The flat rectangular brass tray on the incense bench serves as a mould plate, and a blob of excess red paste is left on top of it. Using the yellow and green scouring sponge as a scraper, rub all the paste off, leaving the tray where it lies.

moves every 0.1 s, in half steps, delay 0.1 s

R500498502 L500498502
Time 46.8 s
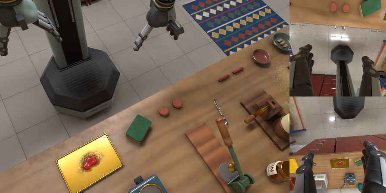C562 R432631360501600500584499554126t500425645i523574647m500574647r477574647e357551375 L524649387501600500416501446126t500576645i523426647m500426647r477426647e539559459

Lr500498499
Lr500490495
Lr500486493
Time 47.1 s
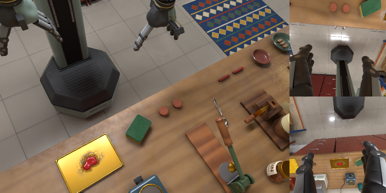C562 R432631360501600500584499554126t500425645i523574647m500574647r477574647e358551375 L525649387501600500416501446126t500576645i523426647m500426647r477425646e538559459

Lr500480489
Lr500485491
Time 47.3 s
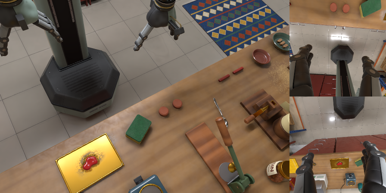C562 R432631360501600500584499554126t500425645i523574647m500574647r477574647e358551375 L525649387501600500416501446126t500576645i523426647m500426647r477416642e538559459

Lr500487491
Lr500491493
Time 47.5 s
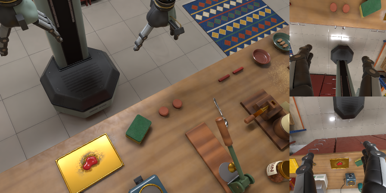C562 R432631360501600500584499554126t500425645i523574647m500574647r477574647e358551375 L525649387501600500416501446126t500576645i523426647m500426647r477405635e538559459

hold
Lr500497497
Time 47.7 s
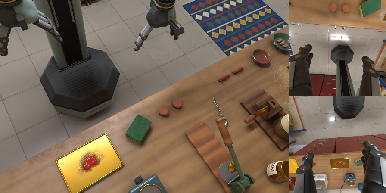C562 R432631360501600500584499554126t500425645i523574647m500574647r477574647e358551375 L525649387501600500416501446126t500576645i523426647m500426647r477399631e538559459

R498504504 L498504504
R498516504e504518498 L498516504e500518496
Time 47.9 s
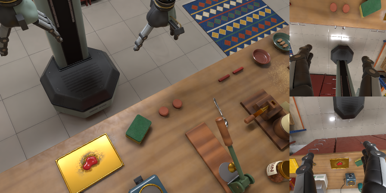C562 R432631360501600500584499554126t500425645i523574647m500574647r477574647e358551375 L524649387501600500416501446126t500576645i523426647m500426647r477399630e538559459

R498532502e504534500 L498532502r500497497e500536496
R500544500e504544498 L500544502e500546496
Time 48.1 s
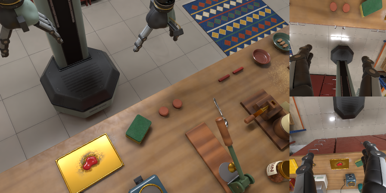C562 R432634360501600500584499554126t500425645i523574647m500574647r477574647e358552375 L524651387501600500416501446126t500576645i523426647m500426647r477400632e539560459

R500548502e504544496 L500548502e502548496
R500546502e504542496 L500546502e502546496
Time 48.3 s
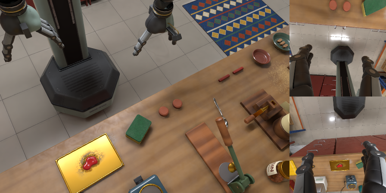C562 R432640360501600500584499554126t500425645i523574647m500574647r477574647e358557374 L524657387501600500416501446126t500576645i523426647m500426647r477400631e539565459

R498540502e504540498 L498540502e500542496
R498534502e504538500 L498536502e498540496
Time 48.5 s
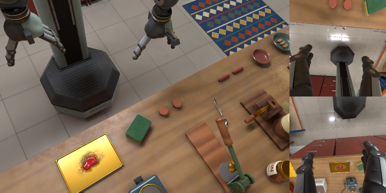C562 R432645360501600500584499554126t500425645i523574647m500574647r477574647e358562374 L524662387501600500416501446126t500576645i523426647m500426647r477400631e539570459

R498536504e504540500 L498538504e498540496
R500538502e504542498 L500540504e500544498
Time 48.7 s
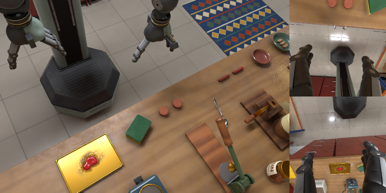C562 R432649360501600500584499554126t500425645i523574647m500574647r477574647e358566374 L524666387501600500416501446126t500576645i523426647m500426647r477400631e539574459

R500532502e504538500 L500532502e498538498
R500522502e504532504 L500522502e494532499
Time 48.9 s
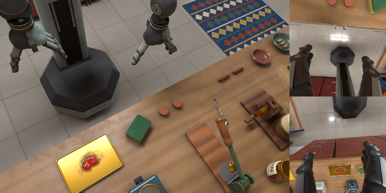C562 R432653360501600500584499554126t500425645i523574647m500574647r477574647e358570374 L524671387501600500416501446126t500576645i523426647m500426647r477400631e539579459

hold
hold
